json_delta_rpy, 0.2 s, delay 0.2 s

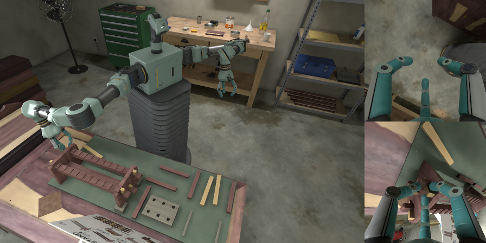R 25 -639 154, 31 13 -94, 85 41 34, 22, tips 0 -19 146, 16 9 147, -18 10 146. L 385 238 274, 26 -5 -97, -14 -99 2, 59, tips 0 37 146, 33 -19 147, -33 -19 147. Base. Camera 934 -697 969, -52 53 -67, 70 72 3

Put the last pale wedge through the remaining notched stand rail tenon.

{"right": {"position": {"x": -2.0, "y": -1.3, "z": 28.5}, "rotation": {"roll": 0.3, "pitch": 0.7, "yaw": -4.0}, "grip": 0.22, "thumb": {"thumb_x": 0.0, "thumb_y": -5.6, "thumb_z": 0.0}, "index": {"index_x": 4.4, "index_y": 2.1, "index_z": 0.2}, "middle": {"middle_x": -4.4, "middle_y": 3.3, "middle_z": -0.4}}}
